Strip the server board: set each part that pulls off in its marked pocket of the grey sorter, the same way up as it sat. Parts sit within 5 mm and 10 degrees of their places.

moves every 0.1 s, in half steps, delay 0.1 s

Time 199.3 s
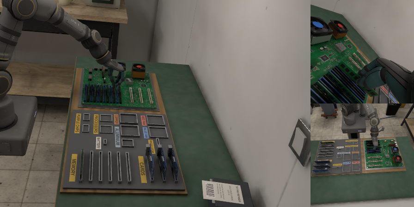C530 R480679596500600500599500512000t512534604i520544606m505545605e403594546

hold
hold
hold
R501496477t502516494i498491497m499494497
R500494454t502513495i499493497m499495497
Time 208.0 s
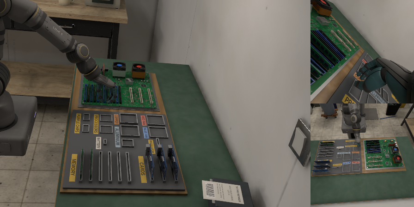C530 R475680563501600500600499510011t512528604i520551606m506551606e390588528

R495496643501496503500
R496498631
R496500612
R497506583
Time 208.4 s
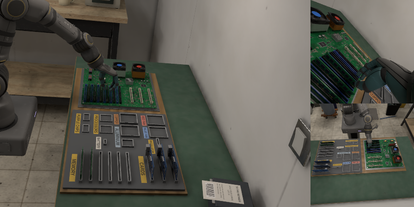C530 R474680586500600500599500511011t512528604i520551606m506551606e400590533

R498510558500498500500
R499510531
hold
hold
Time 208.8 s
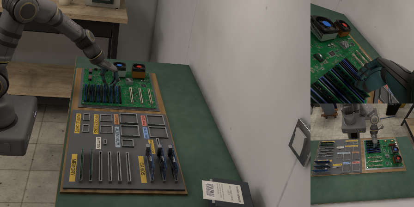C530 R474681596500600499599500512011t512528604i520551606m506551606e406593538

hold
hold
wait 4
R501514496
R501530496
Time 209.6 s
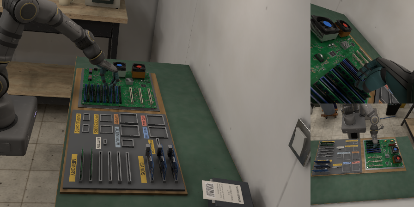C530 R474681596500600500599500512011t512528604i520551606m506551606e406593538

R501538496
R501532498
R503520499
hold
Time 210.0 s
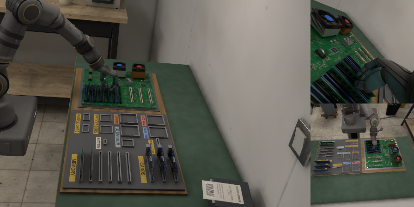C530 R474687596500600500599500512011t512528604i520551606m506551606e408594539

hold
Rt500502501i500496500m500497500
R501498498t500504501i500494500m500494500
Rt500505500i500493500
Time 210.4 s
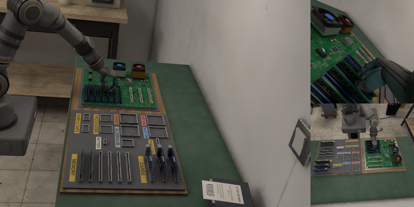C530 R474688596500600500599500512009t512528605i521550606m506550606e409594540

Rt500506499i499493499m500494499
Rt500504499i499497499m500498499
Rt501510497i498495498m499496498
Rt502517493i498492496m499493496
R501496498t503521491i497490495m499491495
R501490498
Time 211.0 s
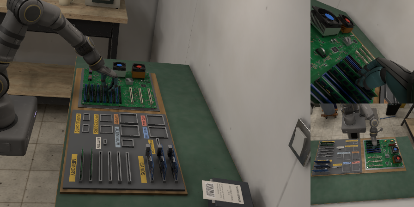C530 R474688596500600500599500512000t512534604i520545606m505545605e409594540

R501484498i497489496m499491495
R501478498
R499472497
R500470500
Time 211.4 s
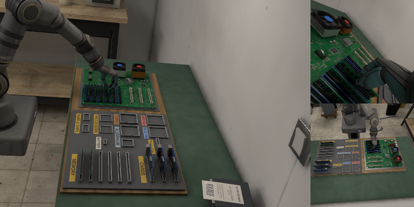C530 R474685596500600500599500512000t512534604i519545606m506545605e408594539

R503460499
R503456499
R501466498
hold
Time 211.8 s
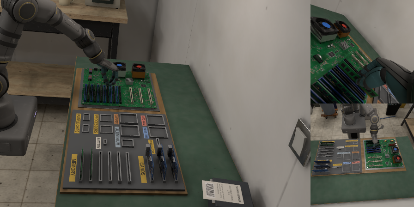C530 R474679596500600500599500512000t512534604i519544606m505545605e406593538

hold
hold
hold
R503496478t501515494i499492497m499493497
R506494456t501511496i499494498m499495498
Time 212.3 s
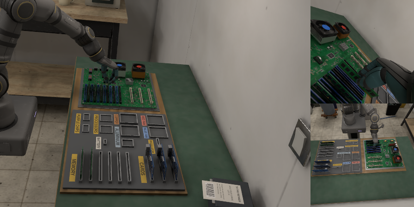C530 R474678596500600500599500512000t512534604i519544606m505545605e405592537

R508494423t500509497i500495498m500496498
R509496398t500507497i499496498m500496498
R510498377t500506498
R511498365i499497499m499497499
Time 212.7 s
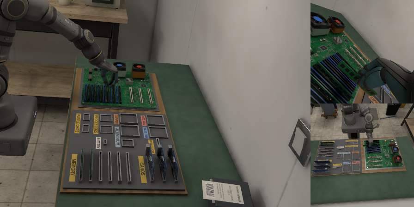C530 R475677583500600500599500512000t512533604i520544606m506545605e400590533

R511500359t501506498
R512500357t501505498
R512500357i500497499
R512500357t500505499
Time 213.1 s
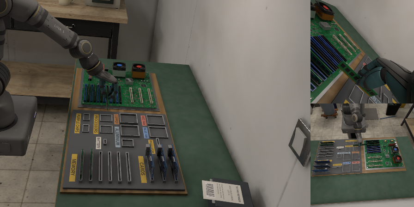C530 R476677561500600500599500512000t512533604i520545606m505546606e391588529

R512502357
R512502357i499498499
R512502357
R512502357
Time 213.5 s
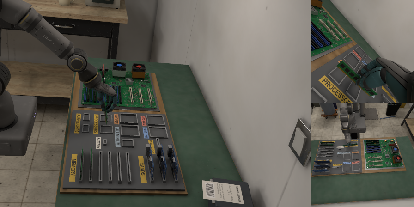C530 R477678537500600500599500512000t511533605i520544606m505545606e387588526

R512504357t501505498
R512504357
R512504357
R512504357
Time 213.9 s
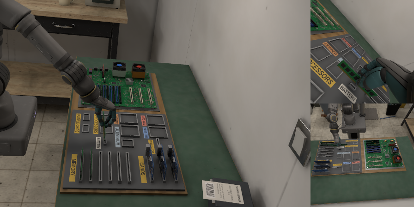C530 R479678514500600500599500512000t512533604i520545606m505545606e389588523

R512504357
R513504361
R510510375
R509518398
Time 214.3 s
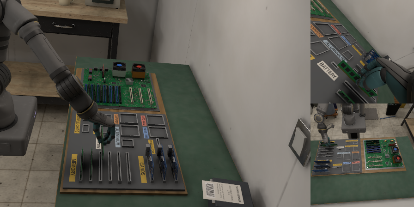C530 R480679491500600500599500512000t512533604i520545606m505545606e398589521

R505528432
R503532463
R500524485e524510497
hold
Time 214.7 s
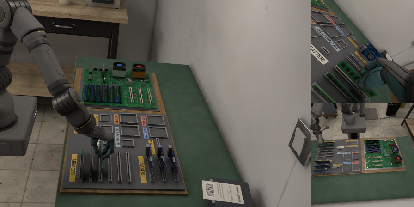C530 R481683480500600500599500512000t512533604i520545606m505545606e407592517

R501504498
hold
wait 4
R501500503
hold
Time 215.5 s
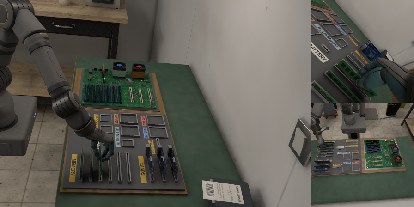C530 R481684480500600500599500512000t512533604i520545606m505545606e409593518

hold
hold
hold
R499502502498504493500
R499506502496506486500
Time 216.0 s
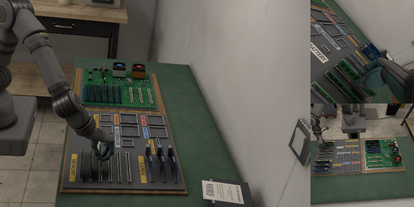C530 R481684480500600500599500512000t512533604i520545606m505545606e408593518

R499508502496508486500
R498508499497506491500
R500508500
R500508500
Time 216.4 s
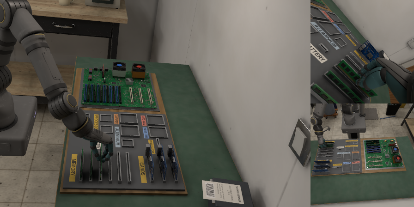C530 R481685480507600497599494508000t512533604i520545606m505545606e407592518

R502508501t500504499m500497498
R502510501
R502508501
R500508500
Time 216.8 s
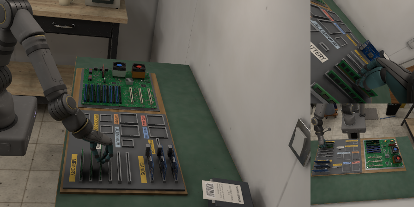C530 R481687480507600497599493508000t512532605i520545605m505545605e407592517

hold
hold
hold
hold
hold
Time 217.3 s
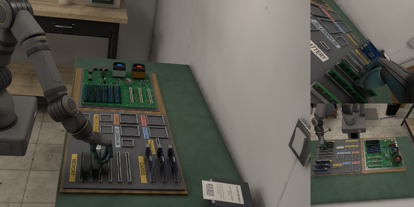C530 R481688480507600497599493508000t512532605i520545605m505545605e408593517

R501502498
R501504498
hold
R502504501t500504499i500499500m500498499
Rt500501500m500499500
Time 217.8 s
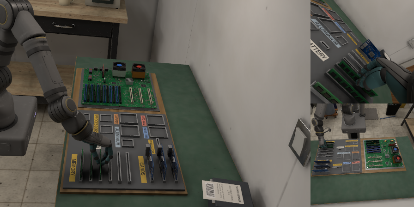C530 R481688480507600497599493508000t512532605i520545605m505545605e408593517

Rt500499500i500501500m500501500
Rt500499500m500501500
Rt500498500i500502500m500502500
Rt500497500i500503500m500503500
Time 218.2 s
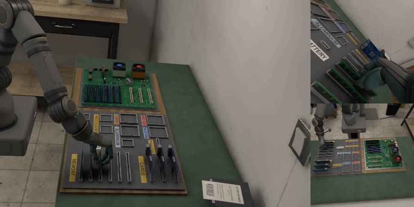C530 R481689480507600497599493508003t511531605i520546606m505546605e408593517

Rt500495500i500506500m500505500
Rt501497500
hold
hold
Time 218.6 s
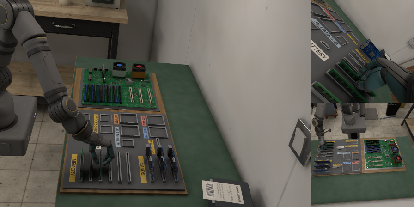C530 R481689480507600497599493508012t512527605i520551606m505551605e408593517

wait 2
R501480504
R498464512i500499500
R494458544
R490466579
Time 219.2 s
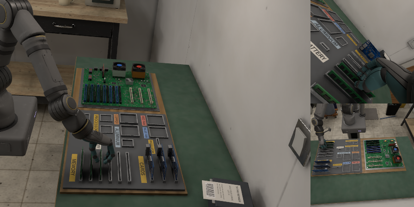C530 R481686481507600497599493508012t512527605i520552606m505551605e407592518

R488478612501498503500
R486488630
R486494638501498503500
R484496642501498503500
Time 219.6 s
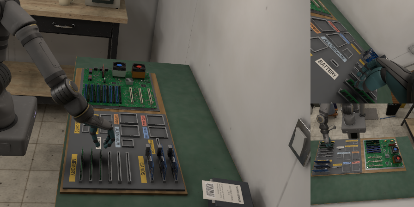C530 R479682496506600497599494509012t512527605i520551606m505551605e396589521

R484496642501498503500
R484496642501498503500
R484494642503498503500
R482494643
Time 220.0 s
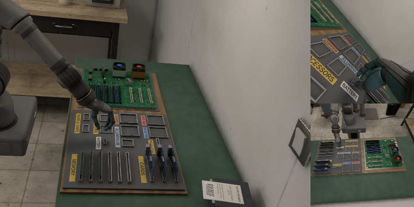C530 R477681519505600498599495510012t512527605i520551606m505551605e388588523

R482494643503500503500
R482494643501500503500
R483496646501498503500
R482498643501498503500
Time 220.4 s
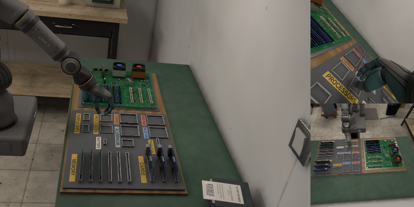C530 R474680542503600499599497510012t512527605i520551606m505551605e384588529

R483500627503498503500
R485500608
R486502592503498505500e553500466
R487496593e588506429
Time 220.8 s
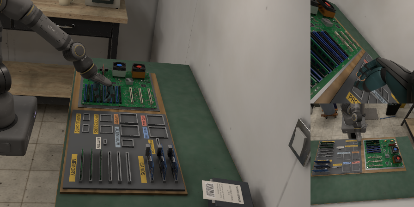C530 R472680562502600499599498511012t512527605i520551606m505551605e386588534

R488494605e616516426
R489492614503500499500e620526454
R488498612e606532490
R489504595
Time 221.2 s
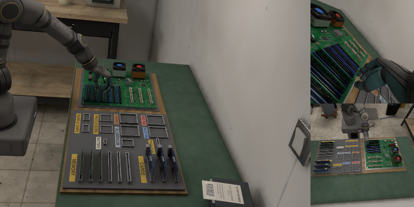C530 R469679580500600499599500511012t512527605i520551606m505551605e401590524

R490510570502498501500
R494512546
R497510522
hold
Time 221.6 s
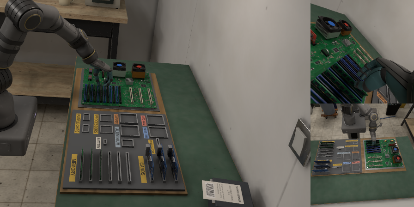C530 R467680594500600500599500512012t512527605i520551606m505551605e413595526

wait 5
R501498498
hold
hold
hold
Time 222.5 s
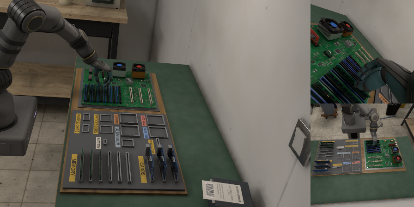C530 R467681595500600500599500512012t512527605i520551606m505551605e414595526

R501516498
R501532498
R501540498
R501534498
R501520498
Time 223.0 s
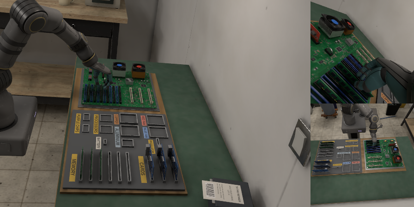C530 R467685595500600500599500512012t512527605i520551606m505551605e416596527

hold
hold
Rt500504500i500496500m500497500
Rt500506500i500494500m500495500
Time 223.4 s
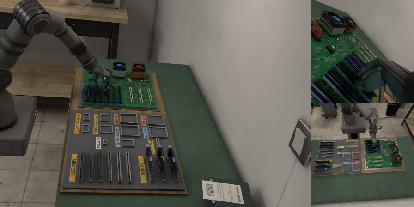C530 R467688595500600500599500512012t512527605i520551606m505551605e417597528

Rt500506500i500494500m500495500
Rt500506500i500493500m500495500
Rt500505500i500498500m500495500
Rt501505498i499496498m500498498
